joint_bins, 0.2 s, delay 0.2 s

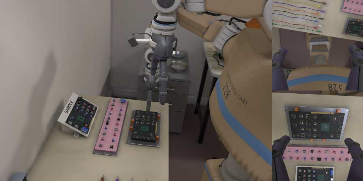R joints 112 57 -124 129 -70 -1 80, 292 -349 158, 0 0 -100, 21 98 0, 118, tips 0 -68 147, 0 67 147. L joints 158 -16 -133 74 -31 78 -72, 347 8 470, 0 0 -100, 0 -100 0, 126, tips 0 75 146, 0 -74 147. Torso joints 571. Base. Camera 493 626 848, -12 -83 -54, -99 11 6

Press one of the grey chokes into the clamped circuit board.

128 128 128 122 128 130 122 181 128 131 128 128 121 128 128 128 128 128 128 128 128 255 128 128 128 128 128 128 128 128 128 128
